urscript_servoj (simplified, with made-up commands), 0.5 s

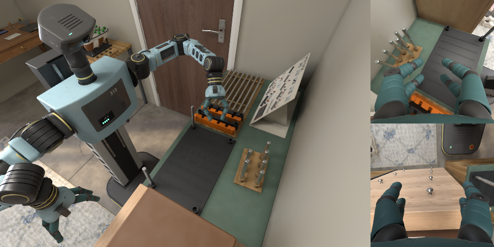R joints 134 96 -108 135 -74 111 133, 302 -340 255, 0 0 -100, 0 100 0, 112, tips 19 -66 131, 19 66 131, -19 66 131, -19 -66 131. L joints 79 84 -72 118 109 -58 57, 478 236 236, 38 -56 -74, -87 -48 -8, 34, tips 19 26 131, 19 -25 131, -19 -25 131, -19 25 131. Torso joints 618. Base. Camera 707 -274 835, -41 52 -75, 83 55 -7
right: servoj([2.3378, 1.6713, -1.8829, 2.3556, -1.2913, 1.9375, 2.3191])
right: rq_move(0)
right: set_thumb([0.019, -0.066, 0.131])
right: set_index([0.019, 0.066, 0.131])
right: set_middle([-0.019, 0.066, 0.131])
right: set_ring([-0.019, -0.066, 0.131])
left: servoj([1.3815, 1.4608, -1.2645, 2.0581, 1.9088, -1.0049, 0.9917])
left: rq_move(177)
left: set_thumb([0.019, 0.026, 0.131])
left: set_index([0.019, -0.025, 0.131])
left: set_middle([-0.019, -0.025, 0.131])
left: set_ring([-0.019, 0.025, 0.131])
set_torso([0.618])
set_base([0.000, 0.000, 0.0000])

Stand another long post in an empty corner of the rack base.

right: servoj([2.3365, 1.6734, -1.8843, 2.3570, -1.2932, 1.9362, 2.3181])
left: servoj([1.3960, 1.2182, -1.3994, 1.9235, 1.3978, -0.6619, 1.6402])
left: rq_move(176)
left: set_thumb([0.019, 0.025, 0.131])
left: set_middle([-0.019, -0.024, 0.131])
set_torso([0.619])
